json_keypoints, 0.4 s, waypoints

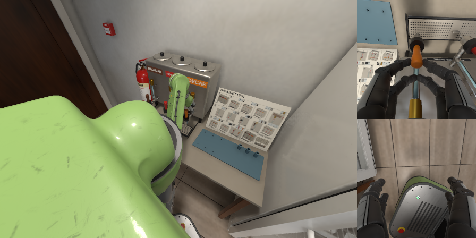R 224 -234 436, -3 -15 -99, -89 -45 9, 126, tips 18 -74 147, 18 74 147, -18 74 147, -18 -74 147. L 440 553 975, 38 20 -90, -46 89 0, 18, tips 18 17 147, 18 -17 146, -18 -4 142, -18 7 143. Base. Head 58 46. Camera 74 70 1497, 37 59 -72, 85 -53 0
{"right": {"points": [227.7, -216.0, 554.4, 289.2, -201.1, 429.0, 159.4, -266.7, 442.7], "thumb": [18.4, -73.9, 146.6], "index": [18.4, 73.8, 146.7], "middle": [-18.4, 73.8, 146.7], "ring": [-18.4, -73.7, 146.7]}, "left": {"points": [394.0, 529.2, 1083.6, 431.1, 569.7, 975.2, 448.7, 535.9, 975.3], "thumb": [18.2, 17.3, 146.6], "index": [18.4, -16.7, 146.2], "middle": [-18.4, -4.3, 142.5], "ring": [-18.4, 6.8, 142.9]}, "base": [0.0, 0.0, 0.000], "head": [1.017, 0.797]}

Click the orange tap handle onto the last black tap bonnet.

{"right": {"points": [228.2, -216.5, 554.4, 288.8, -202.0, 428.5, 158.7, -266.8, 443.3], "thumb": [18.4, -73.8, 146.7], "index": [18.4, 73.6, 146.7], "middle": [-18.4, 73.6, 146.7], "ring": [-18.4, -73.6, 146.7]}, "left": {"points": [394.5, 530.0, 1085.9, 434.8, 562.9, 977.1, 445.5, 542.3, 977.3], "thumb": [18.3, 13.3, 145.7], "index": [18.4, -11.9, 144.7], "middle": [-18.4, -2.6, 141.7], "ring": [-18.4, 4.9, 142.2]}, "base": [-0.2, 0.4, 0.001]}
